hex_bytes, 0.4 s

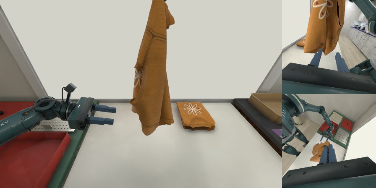R 53 -28 362, -71 69 -15, -54 -40 74, 2. L -104 309 310, 98 17 1, 1 3 -100, 44. Base. Head 0 35. Camera 1357, 0 57 82, 100 0 0

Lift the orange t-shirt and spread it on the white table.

800800800800800800FFF83486B8E27E18437E89F2800800800800800
